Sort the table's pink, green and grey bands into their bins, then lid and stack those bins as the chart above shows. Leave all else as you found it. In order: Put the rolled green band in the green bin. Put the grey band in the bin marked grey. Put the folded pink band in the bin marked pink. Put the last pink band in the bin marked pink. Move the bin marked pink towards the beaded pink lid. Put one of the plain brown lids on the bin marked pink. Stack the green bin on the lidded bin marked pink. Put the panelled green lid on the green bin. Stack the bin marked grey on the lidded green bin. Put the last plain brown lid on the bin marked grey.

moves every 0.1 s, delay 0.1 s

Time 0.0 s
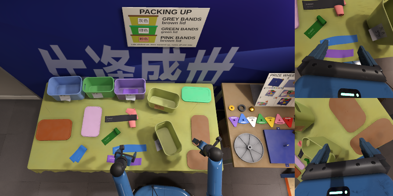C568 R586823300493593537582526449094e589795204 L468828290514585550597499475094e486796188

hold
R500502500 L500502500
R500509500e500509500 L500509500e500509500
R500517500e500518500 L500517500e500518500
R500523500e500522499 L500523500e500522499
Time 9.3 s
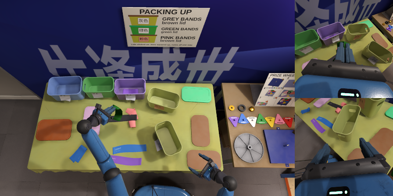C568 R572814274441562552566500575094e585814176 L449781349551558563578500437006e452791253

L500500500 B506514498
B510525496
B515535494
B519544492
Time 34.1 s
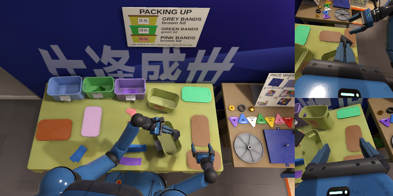C568 R584814299502562579600500498094e520815221 L535786314580559488485500401009e447804276

hold
hold
hold
hold
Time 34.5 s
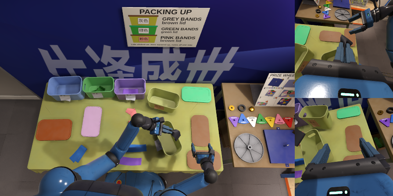C568 R584814299502562579600500498094e520815221 L535786314580559488485500401009e447804276

hold
hold
hold
hold
hold
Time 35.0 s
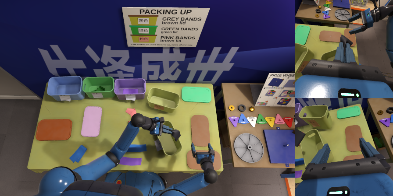C568 R584814299502562579600500498094e520815221 L535786314580559488485500401009e447804276

hold
L501506500500505500500
L502514500500510500500
L502520500500514500500
L502523500501517501500
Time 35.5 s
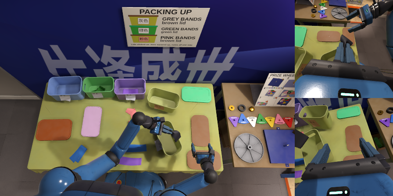C568 R584814298502562579600500498094e520815221 L535790314578559480476500403009e447803277

L502524501501518502500
L501526501501518502500
L501532500500516501500
L501537500500513501500
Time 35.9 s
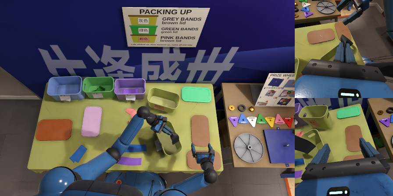C568 R584814299502562579600500498094e520815221 L536802314569561462451500413008e449801281

L500541500501508501500
L500543500501504500500
L500544499
L500542499
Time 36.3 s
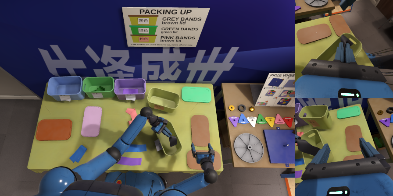C568 R584814299502562579600500498094e520815221 L537820314564561454442500418008e449801281

L500536500
L500528500
L499515500
hold
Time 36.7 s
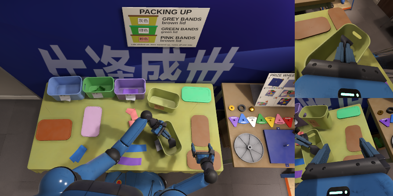C568 R584814299502562579600500498094e520815221 L537835314564561454442500418008e448802280

L500500500
hold
hold
hold
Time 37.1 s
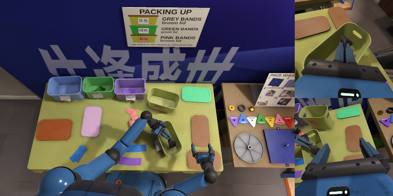C568 R584814298502562579600500498094e520815221 L537835314564562455442500418008e447802279

hold
hold
hold
hold
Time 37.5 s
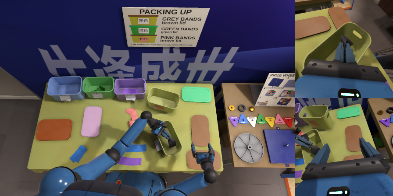C568 R584814299502562579600500498094e520815221 L537835314564562455442500418008e447802279

hold
hold
hold
L499499500500500500540
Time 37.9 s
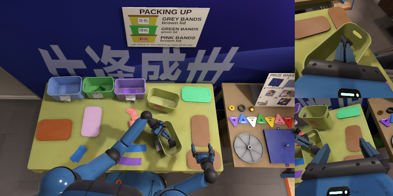C568 R584814299502562579600500498094e520815221 L537835314564562455442500418008e447802279

L499499500500500500540
L500500499500500500540
L500500499500500500540
L500500500500500500540
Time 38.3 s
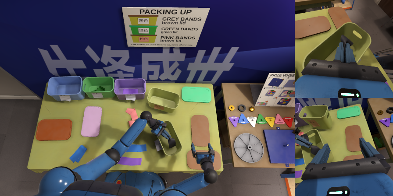C568 R584814299502562579600500498094e520815221 L537835314565562455443500418008e447802279

L500499500500501500540
L500499500500501500540
L500500500500500500540
L500500500500500500540
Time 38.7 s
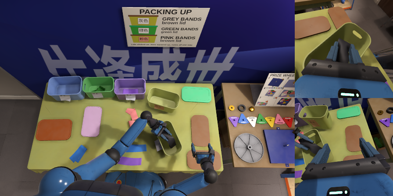C568 R584814299502562579600500498094e520815221 L537835314565562455443500418035e447802279

L500500500500500500540
L500499500500500500530
hold
hold
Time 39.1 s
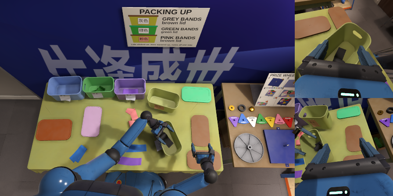C568 R584814299502562579600500498094e520815221 L537835314565562455443500418093e447802279

L497491501
L494477504
L493471505
L494471504
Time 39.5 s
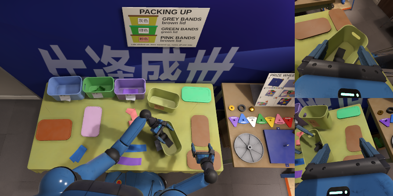C568 R584814299502562579600500498094e520815221 L535828315565562455443500418094e447802280

L496481502
L498492501
hold
hold
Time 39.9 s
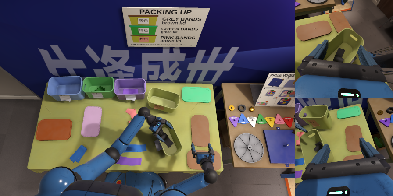C568 R584814299502562579600500498094e520815221 L533822316565562455443500418094e447802281

R491491504500495500486 L488499501500495500500
R480482507500489500500 L474497501500490500500
R469476511501484500500 L463496501500485500500
R460476514501482501500 L457495502500482500500
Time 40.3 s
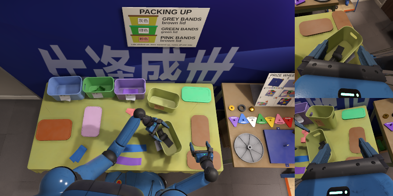C568 R578809301493562578600500509083e522815222 L526821317569562462452500413094e442805278

R453481516501482501500 L454495502500482500500
R449489518501484501500 L454495502500482500500
R447499519501486501500 L454495503499482500500
R447507519501489501500 L454495503499482500500
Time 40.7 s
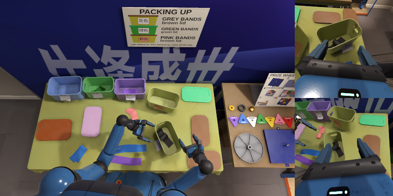C568 R560802307475561576595500531080e525815224 L508819318576562480475500403094e428812264

R449512519501492500500 L454495503500481500500
R450516519501493500500 L453495503500481500500
R450518518501493501500 L453496503500482500500
R450518518501494501500 L453496503500482500500
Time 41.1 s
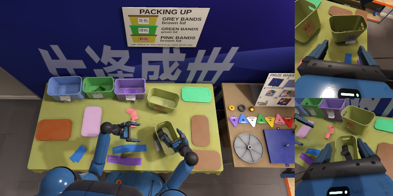C568 R535808317463560571589500546080e520815219 L485816319579561505507500400094e419815249

R451518519501494500500 L453496503500481500500
R451519519501494500500 L454496504500482500500
R452521518500494501500 L461497503500485501500
R453523518500495501500 L471498502500489501500
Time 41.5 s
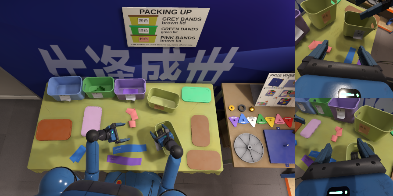C568 R513816325456559568584500554080e521815215 L465814320575561526533500406094e417815235

R455527518501496500500 L485499502500494500500
R457531516501496500500 L495500502500498500500
R460535515500496500500
R463538515500497500500 L500500500
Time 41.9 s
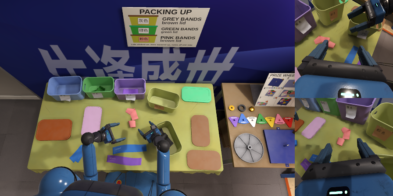C568 R496826332452559566581500559080e523815217 L459814321572561532541500409094e418814231

R467542513
R471543511
R477538509
R484530506
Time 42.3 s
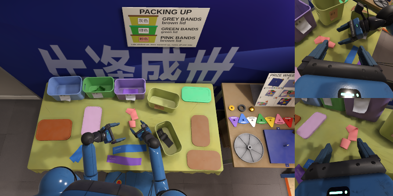C568 R479846338450559564579500561080e524815222 L459814321572562532541500409094e418814231

R492517503
hold
hold
hold
R496511508500503500500
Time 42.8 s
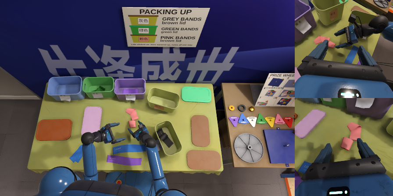C568 R476852339451559564579500561080e523815224 L459814321572562532541500409094e418814231

R492524517500506500500
R489532521500508500500
R490535520500509500500
R493530513500506500500
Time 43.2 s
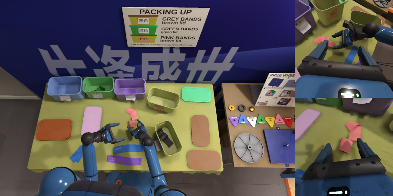C568 R473861345456559568584500555080e521815230 L459814321572562532541500409094e418814231

R498522504
R500511500
R501503499
R501501500500500500500
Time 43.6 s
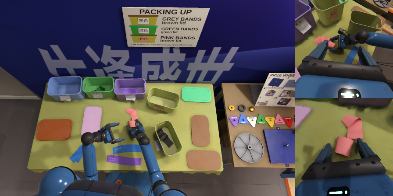C568 R471870349459558570586500550080e519814235 L459814321572562532541500409094e417814231

hold
R500501500500500500460
R500501500500500500460
R500502500500500500460
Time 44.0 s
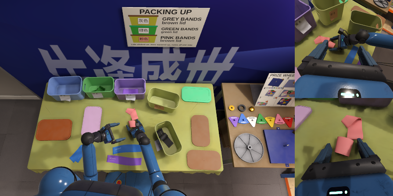C568 R471870349459558571586500550080e520815234 L459814321572561532541500409094e418814231

R500502500499500500460
R500502500499500500460
R500502500500500500490
R500502500500500500490
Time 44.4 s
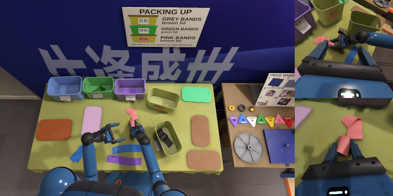C568 R471870349459558571586500550037e520815234 L459814320572562532541500409094e418814231

R500502500499500499490
R500502500499500499490
R500502500500500500490
R500501500500500500491
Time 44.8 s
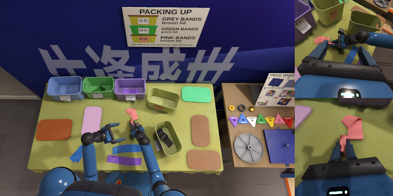C568 R471870349459558570586500550018e519815234 L459814320572561532541500409094e417814231

R500502500499500500491
R500502500499500500491
hold
R500502500500501500492
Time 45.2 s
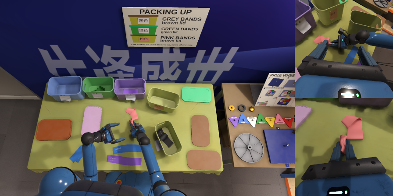C568 R471870349459558570586500550016e520815234 L459814321572562532541500409094e418814231

R500502500500501500492
R500502500499500499492
hold
hold
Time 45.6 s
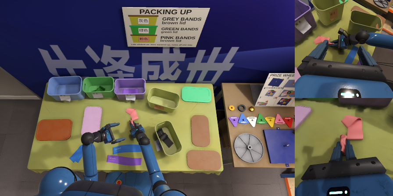C568 R471870349459558571587500550016e519815234 L459814320572561532541500409094e418814231

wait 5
R501499500
R501489500
R500476501
R500461501
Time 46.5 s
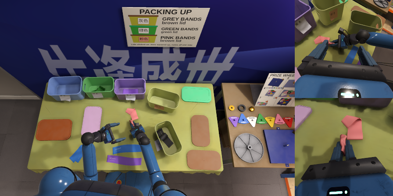C568 R471869348459558570586500550015e520815234 L459814321572562532541500409094e418814231

R500450500
R500445500
R500445500
R502445502
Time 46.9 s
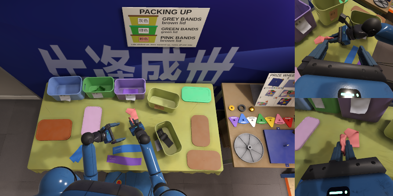C568 R471848349459559570586500550015e520815232 L459814321572561532540500409094e418814231

R505446505500499501500
R511448508
R516449511500498500500
R522453515500497500500
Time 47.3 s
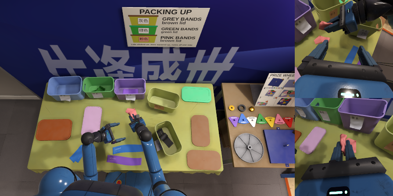C568 R473827350458558570586500551015e520814236 L459814321572561532541500409094e418814231

R527456518500497500500
R529458520500497500500
R530459520500497500500
R533463521500497500500
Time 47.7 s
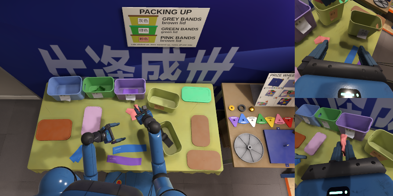C568 R483807357455558568584500555015e520811250 L459814321572561532541500409094e418814231

R536467523500496500500
R539471525500496499500
R541476526500496499500
R542483528500496500500
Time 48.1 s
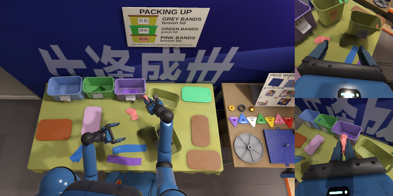C568 R498791366452558565580500560015e526804267 L459814321572561532541500409094e418814231

R544490529500497500500
R545496529500497500500
R544500528500496500500
R537502523500497500500
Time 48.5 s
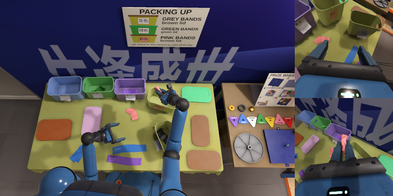C568 R520785380448559562576500565015e536795279 L459814321572561532541500409094e418814231

R528502517
R515501509500499500500
hold
hold
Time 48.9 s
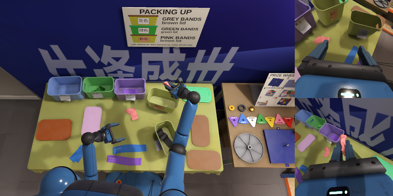C568 R533786388445559560574501567015e543788285 L459814321572562532541500409094e418814231

hold
hold
hold
R498513500499501499500
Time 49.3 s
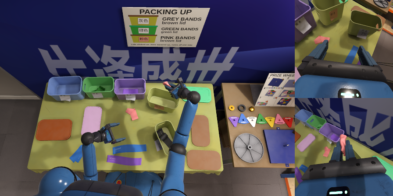C568 R532786388445559560574500567015e543788285 L459814321572562532541500409094e418814231

R497527500499502499500
R496538500498503498500
R496544501498504498500
R496547501498505498500
